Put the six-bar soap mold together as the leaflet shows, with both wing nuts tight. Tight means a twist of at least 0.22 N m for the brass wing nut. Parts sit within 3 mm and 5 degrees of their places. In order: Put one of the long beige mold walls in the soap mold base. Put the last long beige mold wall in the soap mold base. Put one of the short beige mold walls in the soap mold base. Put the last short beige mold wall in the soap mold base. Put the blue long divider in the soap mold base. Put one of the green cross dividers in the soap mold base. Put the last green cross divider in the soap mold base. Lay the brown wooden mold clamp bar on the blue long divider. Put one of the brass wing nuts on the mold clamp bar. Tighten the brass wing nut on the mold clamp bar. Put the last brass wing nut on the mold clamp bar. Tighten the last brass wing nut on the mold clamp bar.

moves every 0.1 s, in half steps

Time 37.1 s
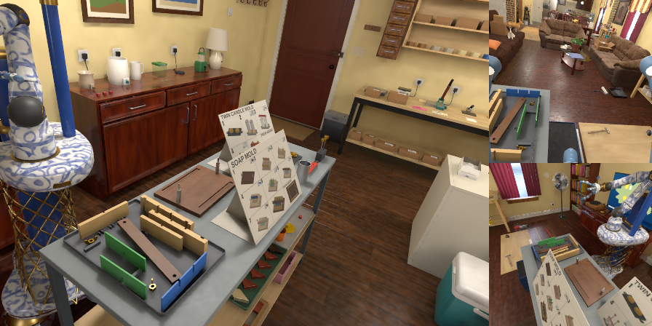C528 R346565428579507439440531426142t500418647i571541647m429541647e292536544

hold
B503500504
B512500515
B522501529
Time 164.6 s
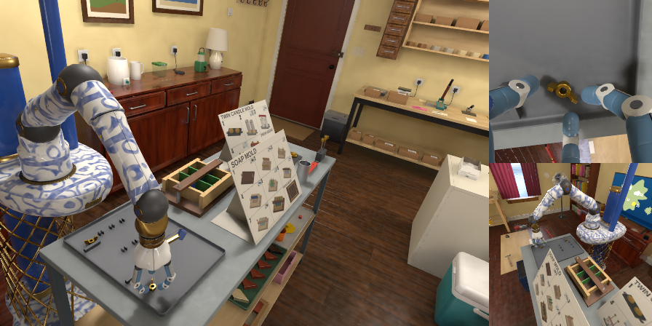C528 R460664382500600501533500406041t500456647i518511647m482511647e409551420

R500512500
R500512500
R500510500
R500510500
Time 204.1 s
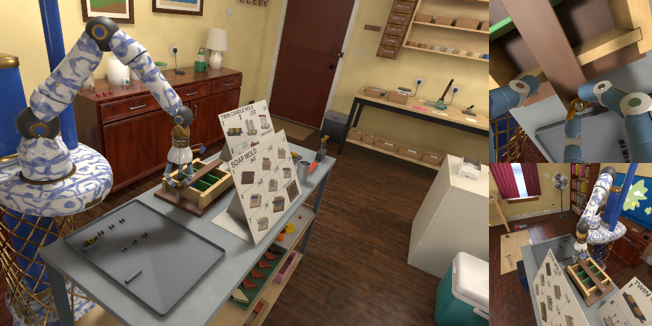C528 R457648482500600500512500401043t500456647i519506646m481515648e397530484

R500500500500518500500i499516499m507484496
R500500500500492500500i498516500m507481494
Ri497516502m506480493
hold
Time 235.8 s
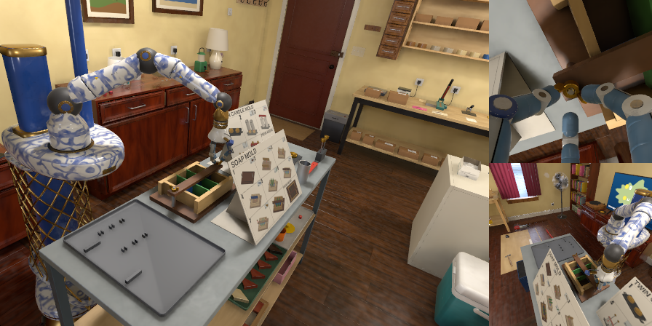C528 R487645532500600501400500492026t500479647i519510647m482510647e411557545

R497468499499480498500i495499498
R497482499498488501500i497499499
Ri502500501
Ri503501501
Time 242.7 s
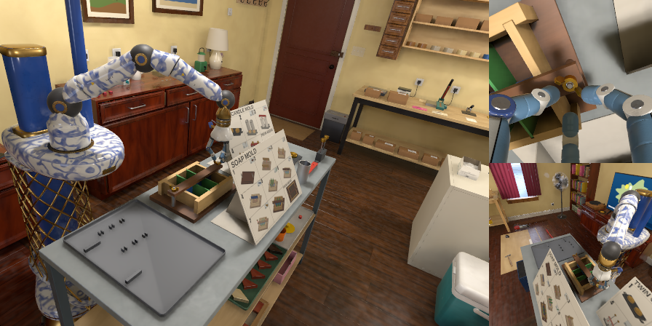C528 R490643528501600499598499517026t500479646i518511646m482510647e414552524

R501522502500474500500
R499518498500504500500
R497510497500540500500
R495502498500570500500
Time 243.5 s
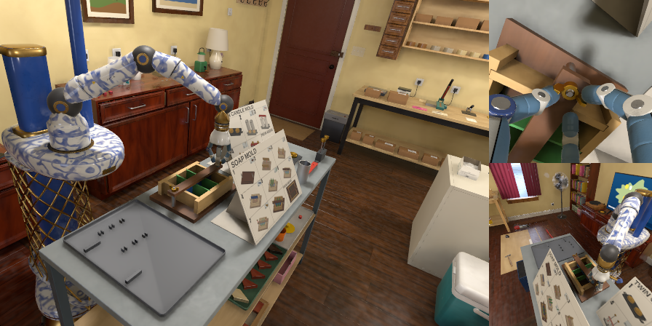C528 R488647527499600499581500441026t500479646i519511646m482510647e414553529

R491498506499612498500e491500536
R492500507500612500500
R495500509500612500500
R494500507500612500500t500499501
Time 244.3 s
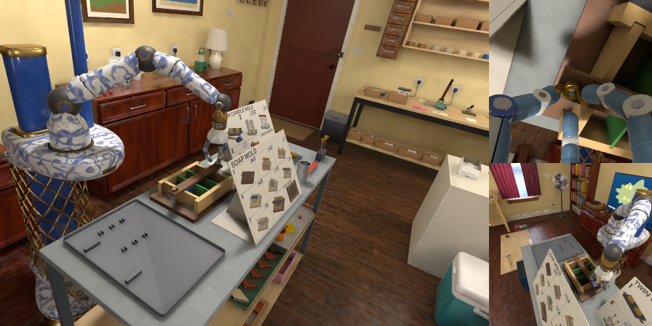C528 R486647531499600500430500429026t500479647i519511646m482510647e411555542

R506500509499612498500i499500500
R505500507499600498500
R504500505502576499500t500499500
R503490501500540500500i498500500e498508512
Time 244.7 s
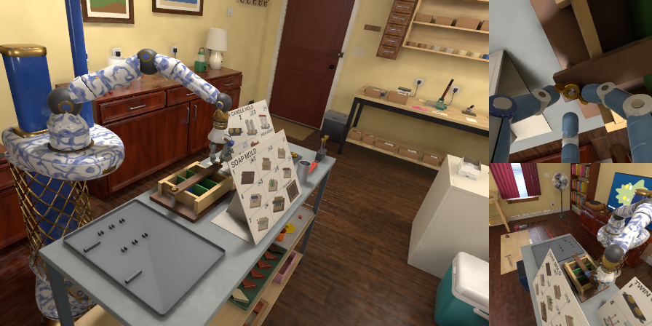C528 R487647532500600501401500489027t500479647i520511647m482510647e411558546

R499472498500498500500
R497470499500480500500i497500500
R499484498500486500500i498500500
R500496500t500501500i500499500
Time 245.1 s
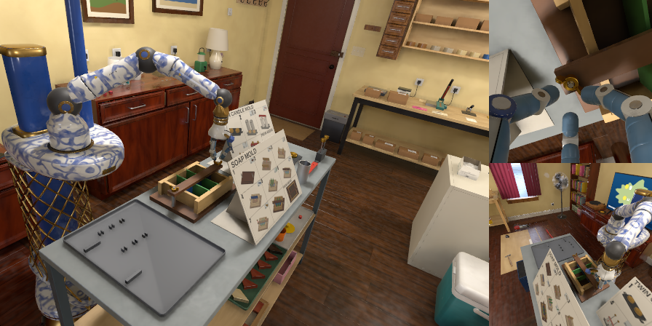C528 R487643532500600501401500490026t500478647i517511647m482510647e410557546

Ri501500500
hold
R499500498500488500500
R497500499500466500500
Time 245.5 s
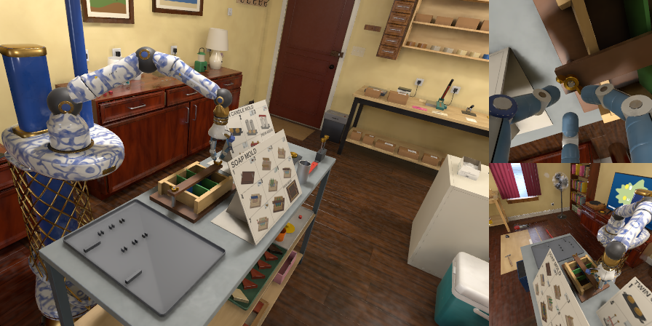C528 R487642532500600501401500488026t500479647i518510647m482510647e410556546

R496498495500440500500
R495498493500412500500
R497500493498398501500
R498498490498394501500
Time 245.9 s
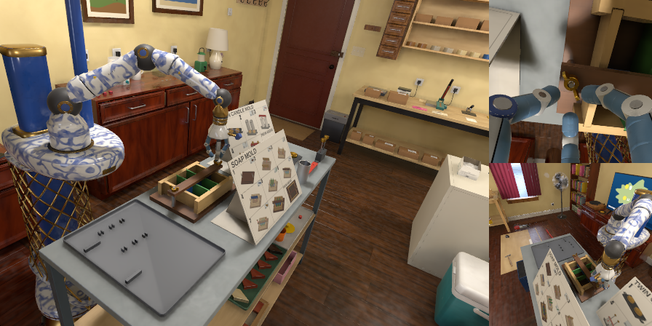C528 R486642531500600501420500439026t500479647i518511647m482510647e410553542

R499498492501392502500
R501498491501392502500
R503500490500394500500e504494479
R505500491500394500500
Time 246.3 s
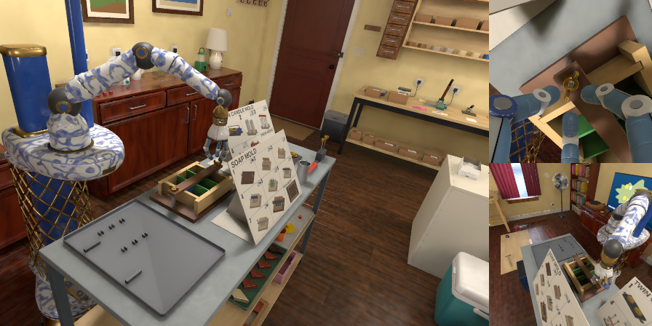C528 R486642529499600500500500400026t500479647i518511647m482510647e411551536

R506500493500392500500
R508498493500392500500
R509498496500394500500
R508500499499394503500
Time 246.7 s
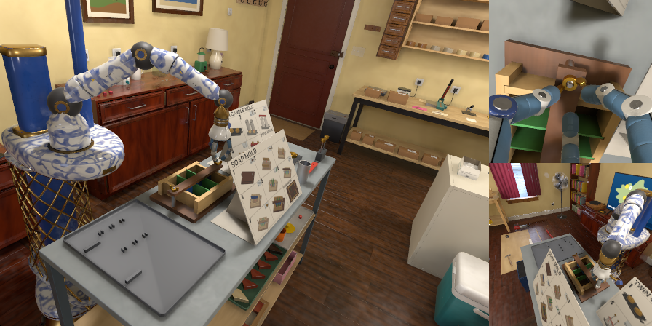C528 R488642528500600500573500432026t500479647i518511647m482510647e412550530

R509500501499394503500
R509500501500392500500
R507504501502404499500
R505510502500428500500
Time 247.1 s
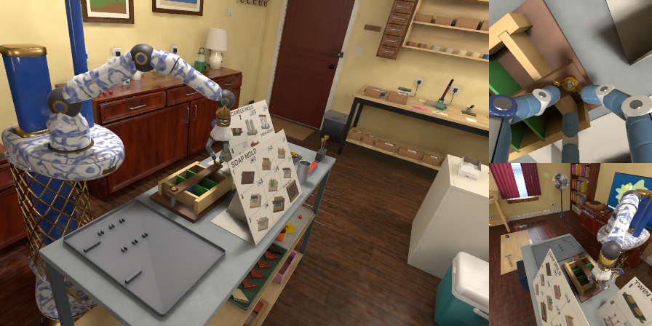C528 R490642528500600500600500504026t500479647i518511647m482510647e414551525

R503516503500454500500
R501520504500476500500
R499518498500504500500
R497510497500538500500
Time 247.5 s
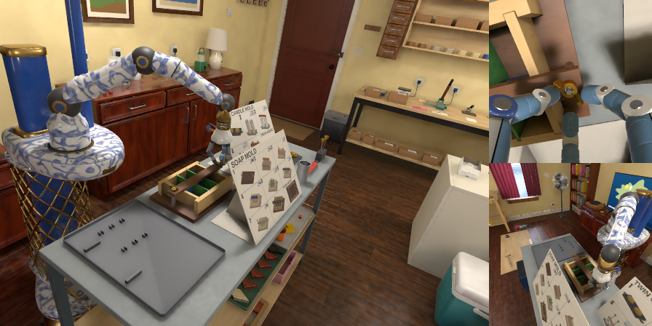C528 R491646528501600499597500523026t500479647i518511647m482510647e415553524

R494504496500570500500e496500523
R492500497500596500500
R491500499500608500500
R490500502499610498500t500499500
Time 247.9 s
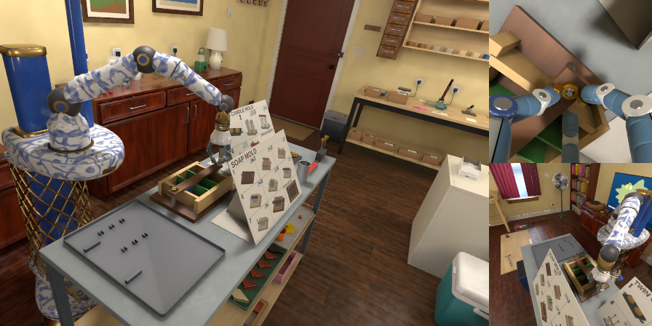C528 R489647527500600499591500458026t500479647i519511647m482510647e414553529

R489500504499612498500
R491500506502612499500
R491500506502612499500
R494500507500612500500
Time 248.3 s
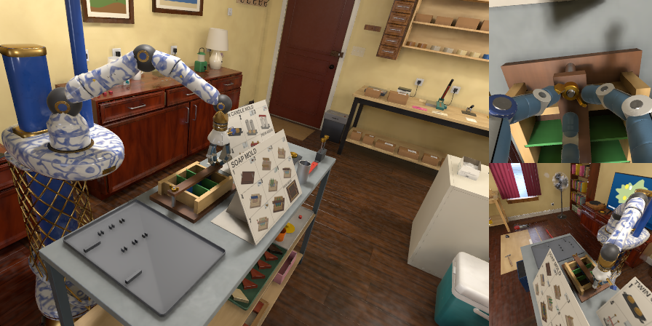C528 R487647528499600500528500404026t500479647i519511647m482510647e412553534

R496500510500612500500
R497500510499612498500
R499500509499612498500
R501500508500612500500
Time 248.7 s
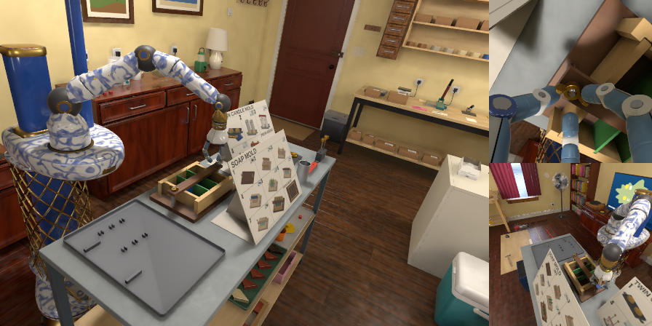C528 R486647530500600500455500411026t500479647i519511647m482510647e411554540

R504500509500612500500t500499500e500522532
R506500509500612500500i498500499
R505500507500598500500t500499500
R503500503500576500500t500499500
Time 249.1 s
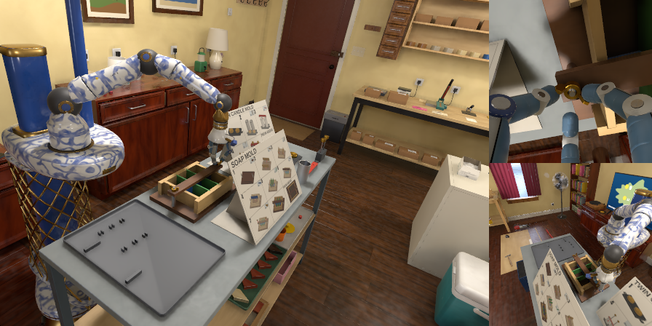C528 R487647532499600501402500482027t500478647i520510647m482510647e411559546

R501490502500540500500i497500499
R498472501500498500500
R497468499500480500500i497500499
Rt500501500
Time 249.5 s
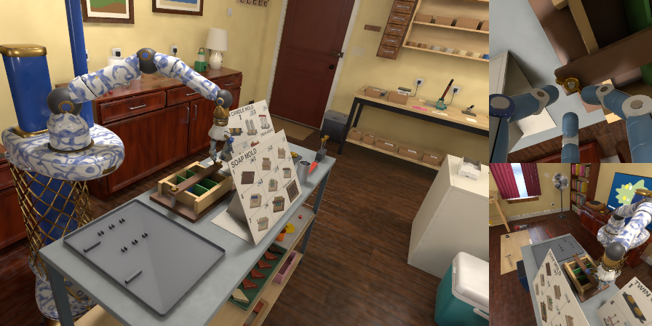C528 R487644533500600501400500494027t500478647i518511646m482510647e410557546

R500498500500496500500i500500501
Ri501500501
hold
R499498498500488500500
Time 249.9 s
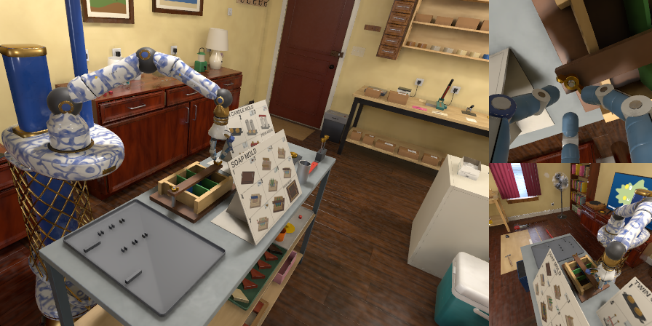C528 R487643532500600501400500491026t500479647i518511647m482510647e410557546

R499498496500466500500
R496500495500438500500
R495500493500412500500
R497498493500398500500
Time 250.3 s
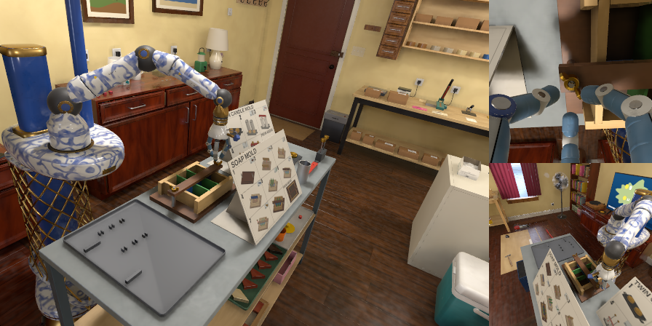C528 R486643532500600501414500448026t500479647i518511647m482510647e410555543

R498498490498394501500
R498498490498392501500e501490482
R501498491500392500500
R503498492501394502500
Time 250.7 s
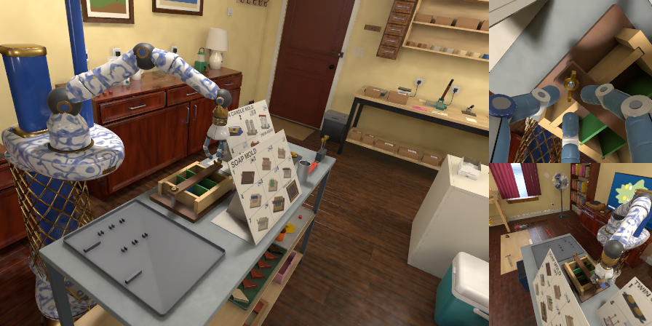C528 R486642530500600500480500402026t500479647i518511647m482510647e410552538

R505500491501394502500
R508500493500392500500
R506500493500392500500
R507498495500394500500
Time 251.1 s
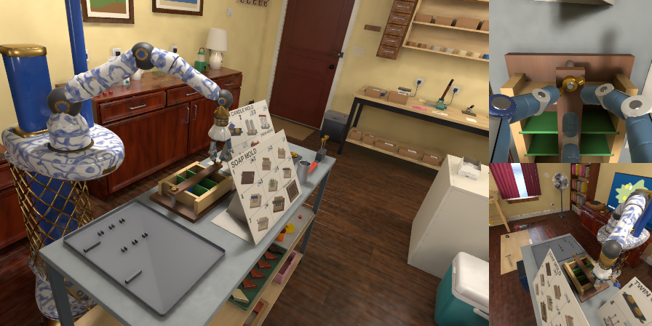C528 R488642528500600499549500413026t500479647i518511647m482510647e412551532

R510498498500394500500
R509500501500392500500
R510500503501392502500
R508504503498406501500
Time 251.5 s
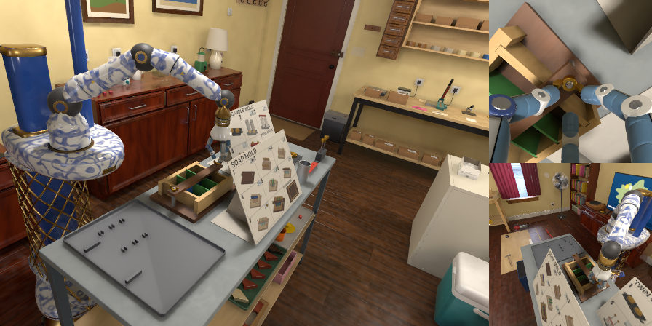C528 R490642528500600500599500487026t500479647i518510647m482510647e413551526

R505512502500428500500e506508493
R501516502500452500500
R501520502500474500500
R500518500500504500500
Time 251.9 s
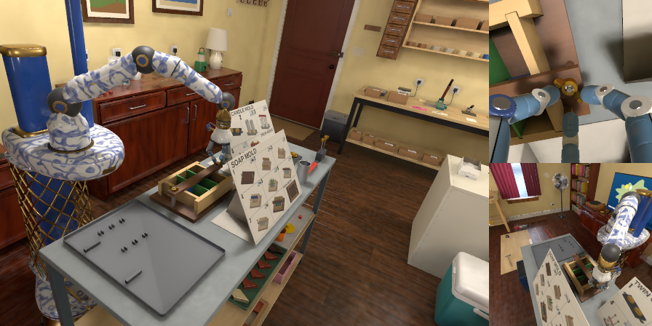C528 R490646528501600499596500527026t500479647i518511647m482510647e415553525

R497510497500540500500
R495504498500570500500
R492500497500594500500
R491500499502608499500
